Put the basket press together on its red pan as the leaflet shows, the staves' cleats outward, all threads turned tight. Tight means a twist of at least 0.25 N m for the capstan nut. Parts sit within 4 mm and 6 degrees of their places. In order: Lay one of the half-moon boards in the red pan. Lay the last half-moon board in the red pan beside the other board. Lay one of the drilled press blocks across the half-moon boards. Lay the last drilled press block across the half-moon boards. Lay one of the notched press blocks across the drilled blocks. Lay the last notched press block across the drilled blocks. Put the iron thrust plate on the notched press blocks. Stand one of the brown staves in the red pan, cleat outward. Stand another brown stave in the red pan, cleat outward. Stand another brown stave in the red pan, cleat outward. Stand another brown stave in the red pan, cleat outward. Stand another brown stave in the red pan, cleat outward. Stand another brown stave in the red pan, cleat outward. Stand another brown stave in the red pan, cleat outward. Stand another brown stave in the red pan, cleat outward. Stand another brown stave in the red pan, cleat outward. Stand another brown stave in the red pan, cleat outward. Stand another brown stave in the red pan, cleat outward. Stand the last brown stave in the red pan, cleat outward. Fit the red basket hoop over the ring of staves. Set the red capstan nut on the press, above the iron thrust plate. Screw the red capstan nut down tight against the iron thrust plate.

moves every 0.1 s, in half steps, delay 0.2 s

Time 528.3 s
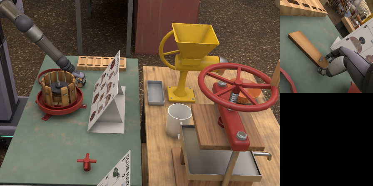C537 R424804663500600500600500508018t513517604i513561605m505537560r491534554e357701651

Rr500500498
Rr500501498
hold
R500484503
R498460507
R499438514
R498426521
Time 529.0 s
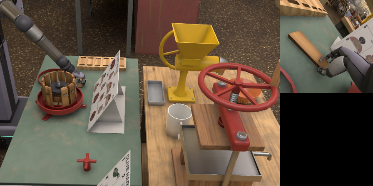C537 R424804663500600500600500508018t513518604i512561605m505537558r491535551e357699650

R496424528
R496426534
R494430541e498436513
R495434548e498438515
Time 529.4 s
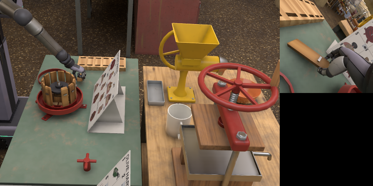C537 R424792666500600500600500508018t513518604i512561605m505537558r491535551e358687652

R493440555e503444521
R493448563e510448529
R493456569e513454532
R493462572e515462535
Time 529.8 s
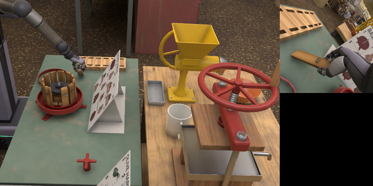C537 R423782674500600500600500508018t513518604i512561605m505537558r491535551e358678655

R493466572e515466535
R493468572
R493464561
R494454541
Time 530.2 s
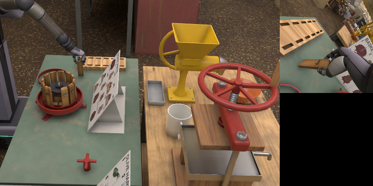C537 R422776685500600500600500508018t513518604i512561605m505537558r491535551e361672660

R496446520
R498440507
R498450504
R499468501
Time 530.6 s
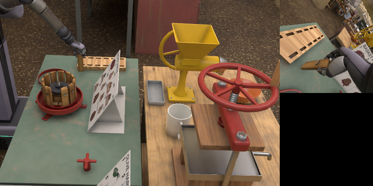C537 R422769692500600500600500508018t513518604i512561605m505537558r491535551e360664665

R499484501
hold
hold
hold
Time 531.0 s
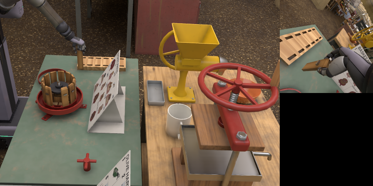C537 R422764692500600500600500508018t513518604i512561605m505537558r491535551e359661667

R500498506499514499500
R498496510499528499500
R498494515500544500500
R498492515500556500500e519488539
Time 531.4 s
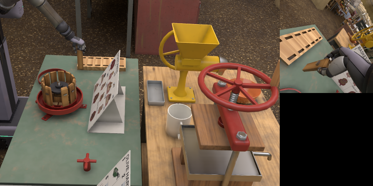C537 R422763692500600500600500504018t513518604i512561605m505537558r491535551e359660668

R498492518500566500500
R496492520500574500500
R496492522500582500500
R498490524499588499500
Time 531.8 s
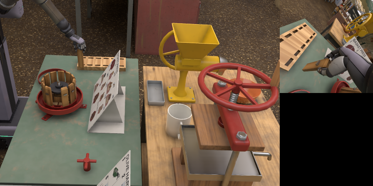C537 R422762694500600500596500473018t513518604i512561605m505537558r491535551e363658676

R497490527499596499500
R496492528500602500500
R494492529500606500500
R494494529500610500500
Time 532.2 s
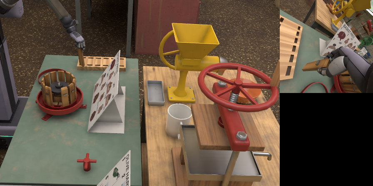C537 R422761698501600500571499429018t513518604i512561605m505537558r491535551e368659687

R493494531500612500500
R494496532501614501500
R494496532501612501500
R496498531501612501500
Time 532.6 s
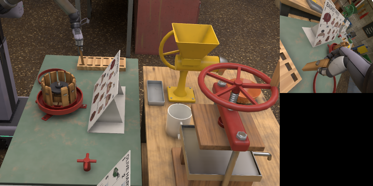C537 R421760702501600500516499401018t513518604i512561605m505537558r491535551e374665695

R494498529500610500500
R496500528500608500500
R496500528500602500500
R496500525500598500500
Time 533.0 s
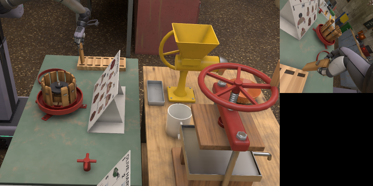C537 R421760706501600500460500408018t513518604i512561605m505537558r491535551e377672699

R495500524500590500500
R496500522501584499500
R496500520501576499500
R498502518500568500500e501530480
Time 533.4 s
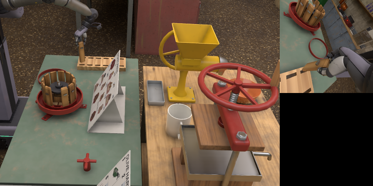C537 R421760711500600499414500449018t513518604i512561605m505537558r491535551e380682700

R498500515500558500500e502528476
R498500513500550500500e501526472
R497498508500534500500
hold
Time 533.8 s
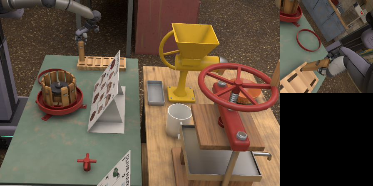C537 R421761714501600499401501485018t513518604i512561605m505537558r491535551e381687697

R497498503
hold
hold
hold
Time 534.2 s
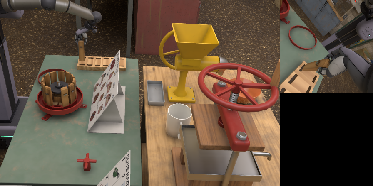C537 R420761714500600499400500497018t513518604i512561605m505537558r491535551e381688695

hold
R499512501
R499524501
R497534503
R497534503
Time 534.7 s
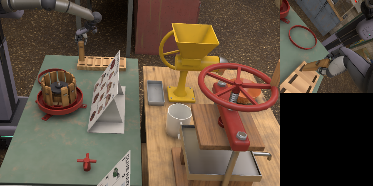C537 R421763714500600499400500496018t513518604i512561605m505537558r491535551e381689695

R499528501
R499520501
hold
hold
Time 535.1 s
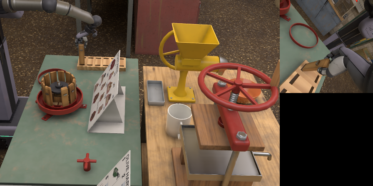C537 R421768714500600499400500496018t513518604i512561605m505537558r491535551e382692696

R497502500
R499506499501500499500
R499508493506500500500
R499510490508500500500t499504500m500500499
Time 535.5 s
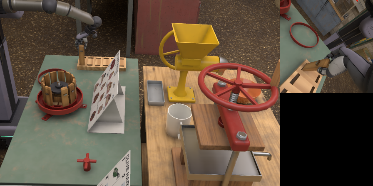C537 R420769714500600500400500496018t513518604i512561605m505537558r491535551e382693696

R499512487511500501500
R499514487511500501500
R499510490510500499500e498512480
R497504494507500499500e498512477
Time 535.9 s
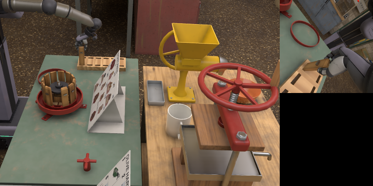C537 R421771712500600505400500496018t512518605i512561605m505537557r491535551e381695694

Re499508484
hold
hold
hold
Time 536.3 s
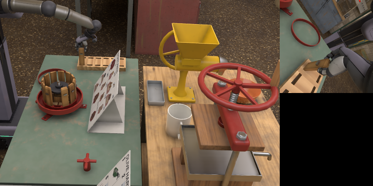C537 R421772711500600508400501496018t511518605i512561605m505537557r491535551e381696691

hold
R499510501
R499520501
R499520501
Rt501503500i501497500
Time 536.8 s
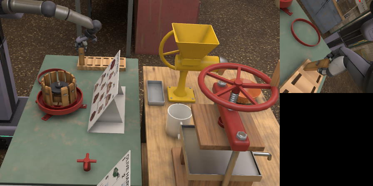C537 R421773711500600508400501496018t511518605i512561605m505537557r491535551e381697692

R499502501500500500500t500501500i500499500
Rt500499500i500501500
Rt500498500i500502500
Rt500496500i500503500
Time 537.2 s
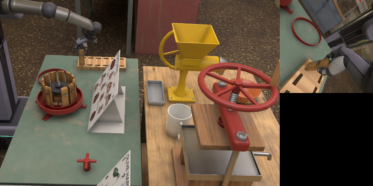C537 R421775711500600508400501496019t512517605i513561605m505537557r491535551e381699692

Rt500495500i500504500
Rt501495500i500505500m500500502r500499502
Ri500503500m500500504r500499503
Rm500500504r500499504
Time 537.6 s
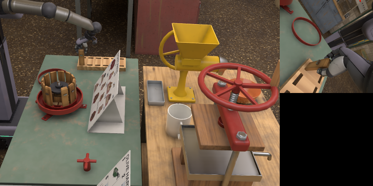C537 R421775711500600508400500496025t511513605i512565605m505537557r491535551e381699692

Rm500500503
hold
Rm500500501
hold
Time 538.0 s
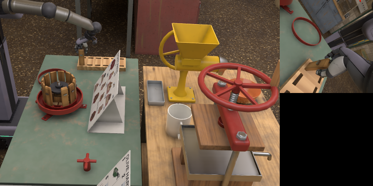C537 R421775711500600508400501496028t512511605i512567605m505536561r491534555e381699692

hold
R497476503
R497456503
R499438501
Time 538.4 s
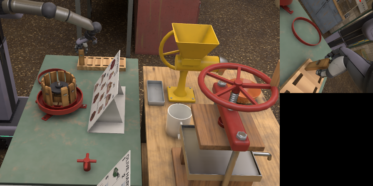C537 R421775711500600508400500496028t512511605i512567605m505536562r491534555e381698692

R496438501
R497454503
hold
hold
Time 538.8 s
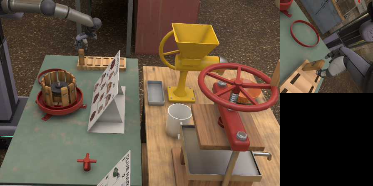C537 R421766711501600508400501496028t512511605i512567605m505536562r491534555e380692690

hold
R499498501
hold
Ri500502500m500500501
Rt500495500i502507501m500501510
Rt500487500i504513501m499511528
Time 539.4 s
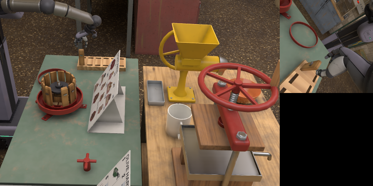C537 R421764711500600508400501496028t512511605i512567605m505536562r491534555e380692690

Rt500482499i506518499m499537540
Rt500483498i505513499m500549532
Ri504509498m501538516
Rm501524502
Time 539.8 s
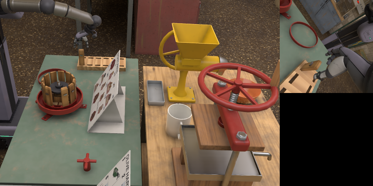C537 R421764711500600508400501496069t512494604i518585605m504566603r491534555e380692690

hold
hold
hold
hold
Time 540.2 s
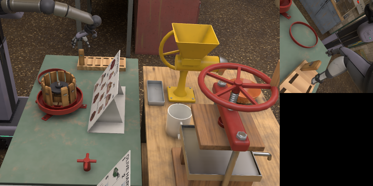C537 R421764711500600508400501496080t512489603i520586605m505590605r491534555e380692690

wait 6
R499480501500494500500t500510501i500496500m500492500
R499466501500482500500t500514501i500492500m500488500
R498466504497450500500t500516501i500491500m500488500
R498482504496418498500t500513500m500488500
R497496506493394498500t500513500i500493499m500488500
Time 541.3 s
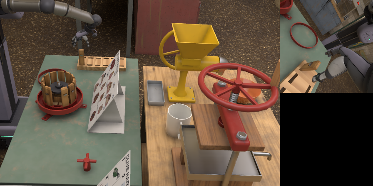C537 R421761711500600508400501491067t512500604i520579607m505581605r491534555e380689690

R498502504493380498500t500513500i500491500m500488500
R498502504493376495500t500512500i500490500m500488500
R497502503495374494500t500503500i500489500m500489500
R497506503495374494500t500502500i500489500m500495500e483442496
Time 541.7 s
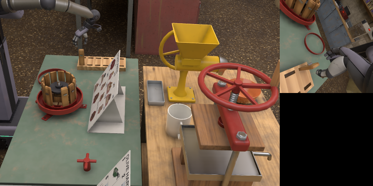C537 R421761712497600504422500437040t512515604i520570606m505567606r491534555e380684695

R496512504496378496500t500502500i500494500m500496500
R496526504497402497500t500501499i500499499m500498499
R496536504500432497500t501504499i500499499m500496499r500500499
R497530503501464499500t501500500i500498500m500499500r501500500
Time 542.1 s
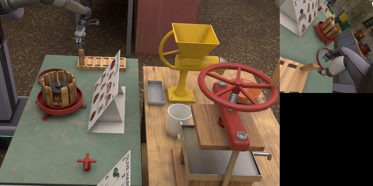C537 R421762712499600500482500402027t512519604i520559606m505559606r491534555e378676694

R499518501t500503500i500496500m500499500r500500499
Rt500502500r500501498
Rt500500501i501500500m500501500r500500501
Ri500502500
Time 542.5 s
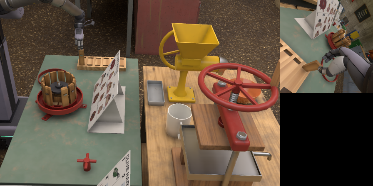C537 R420767712499600500504500400023t513521604i520557605m505557605r492534554e378677694

Ri500502500
hold
hold
R499512501499500499500t500504499i500499500m500499500
R499528501t500509498i500497499m500497499r500500499
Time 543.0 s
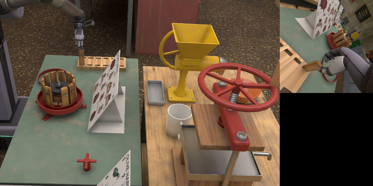C537 R420767712500600500504500400024t513521605i520558605m505558605r492534556e378677694

R499540501t500503499i501500500m501500500r500501500
R499542501t500506498i500498499m500498499r500500499
R499530501t501510497i499496499m500495498r500500497
Rt501514496i499493499m500493498
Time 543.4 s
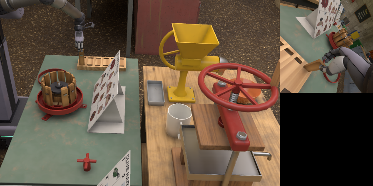C537 R421772712500600500504500400017t513526603i520556605m505556605r492534555e379680695

hold
Ri499495499m500495499r500500498
Rt501509497i499494498m499494498r500500498
Rr500500498
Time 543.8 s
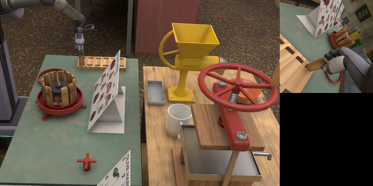C537 R421774712500600500504500400008t513532602i519553605m505553604r492534551e380681695

Rr500500498
Rt501510497r500500498
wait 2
R499492501t501511496i500494499r500501499
R499484501
R499472501
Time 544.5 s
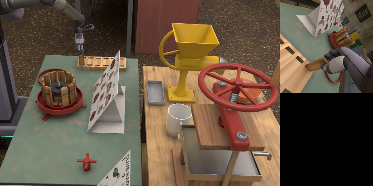C537 R421774712500600500504500400007t513532603i519553604m505552604r492534548e380681695

R499462501
R497454503i499493498m500493498r500501499
R497448503
R499446501
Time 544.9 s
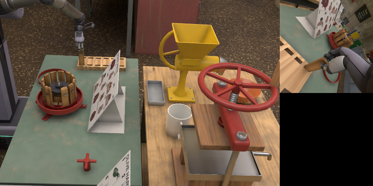C537 R421769712500600500504500400007t513532603i520552605m505552604r492535548e378678694

R499450501
R499464501
hold
hold
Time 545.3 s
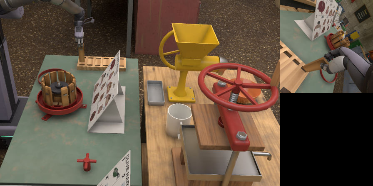C537 R421761712500600500504500400007t513532603i520552605m505552604r492536547e377673693

hold
hold
R499472496
R496446487
R493430469
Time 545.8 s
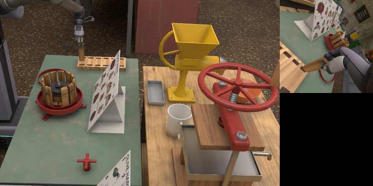C537 R421760712500600500504500400007t513532603i520552605m505552604r492536547e376672692

R490430447
R487432420
R485434397499500501500
R481434382
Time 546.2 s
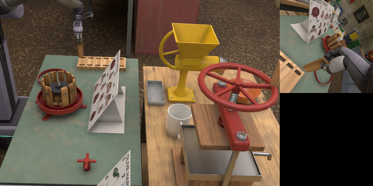C537 R420749704500600500504500400007t513532603i520552605m505552604r492536547e371665685

R479436373t500512496
R479436370497500500500
R479438370
R480440369
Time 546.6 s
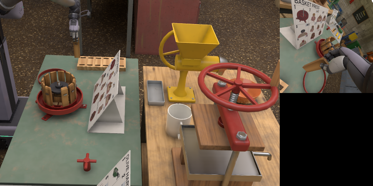C537 R417738684500600500504500400007t513532603i520552605m505552604r492536547e360660670

R479444367
R479450365496500501500
R479456362
R481464360
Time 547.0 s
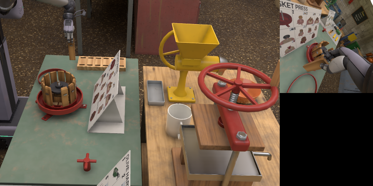C537 R413729662500600499504499400007t513532603i520552605m505552605r492536547e347659657

R482470359
R482478359497498500500
R481484360
R482490362
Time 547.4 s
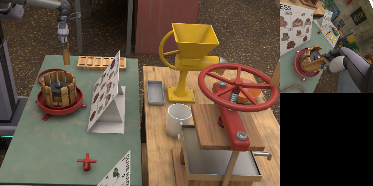C537 R410724638500600498505498400007t513532603i520552605m505552605r492536547e336663648

R482496362497500500500
R482498362
R484502363496500501500
R483518369
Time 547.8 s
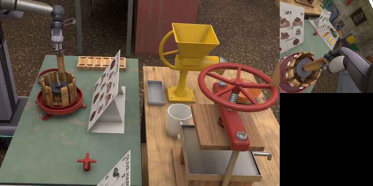C537 R407723615500600497505497400007t513532603i520552605m505552605r492536547e330669643

R484540379
R488564410
R493578442
R497582473
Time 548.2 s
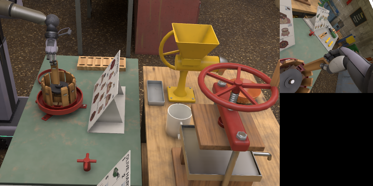C537 R405728595499600496505496400007t513532603i520552605m505552605r492536547e331675641

R499576490
R499554499499500499500
hold
hold
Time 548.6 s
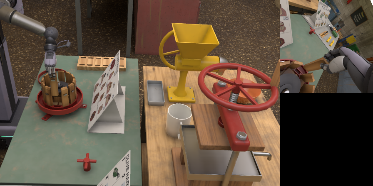C537 R404741591499600496505496400007t513532603i520552605m505552605r492536547e333679640

hold
hold
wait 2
R501520507503502500500
R504542510506502500500
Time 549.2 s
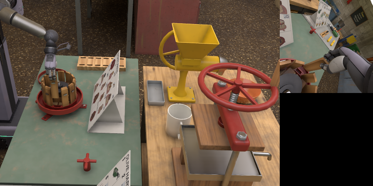C537 R404743591499600495505496400007t513532603i520552605m505552605r492536547e333680640

R504560510506502500500
R504562507
R500550503
R500532503
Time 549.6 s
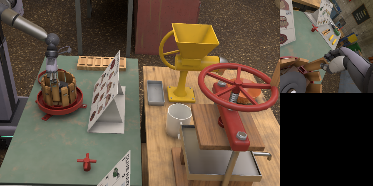C537 R405751592499600498504498400007t513532603i520552605m505552605r492536547e336682640

R498516504
Rt501513495
hold
hold
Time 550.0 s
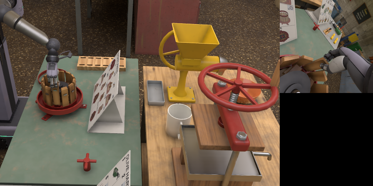C537 R405755592499600498504498400007t513532603i520552605m505552605r492536547e337683640

R499498501
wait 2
R499504501
R499510499
R499514499
R499514501
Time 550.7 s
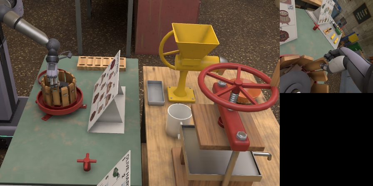C537 R405756592499600498504498400007t513532603i520552605m505552605r492536547e338683640

hold
R500504503
R499502501
R499504501
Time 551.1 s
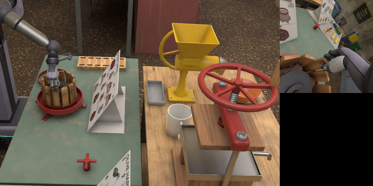C537 R405758592499600498504498400007t513532603i520552605m505552605r492536547e338684641

R499508501
R500510503
R500508503
R500506503
